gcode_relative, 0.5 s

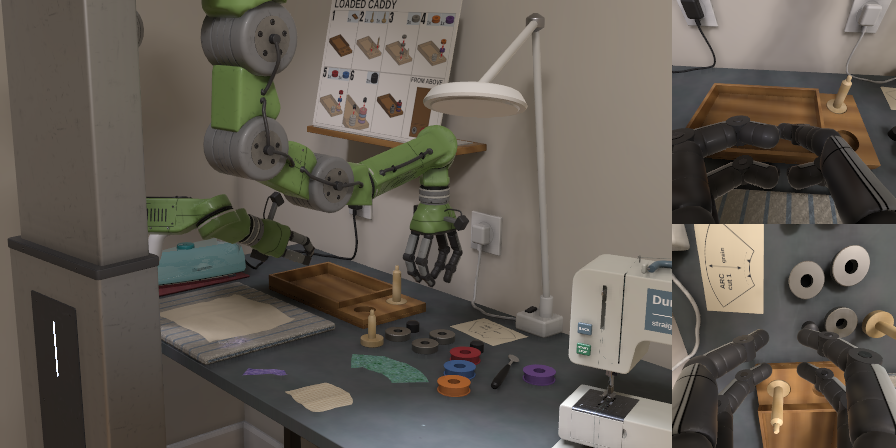R 529 -211 108, 0 0 -100, -99 15 0, 25, tips 19 -21 147, 18 20 147, -18 20 146, -18 -20 147. L 428 39 129, 89 -8 -44, -9 -100 0, 0, tips 0 0 147, 18 -11 108, -18 -11 108, -18 11 108. Base. Camera -906 -1354 665, 69 68 -24, 70 -71 0

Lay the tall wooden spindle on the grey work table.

T1 G91 G1 X28.6 Y110.6 Z17.3 A0.0 B0.0 C0.0 S25.9
T2 G91 G1 X0.1 Y0.3 Z-0.1
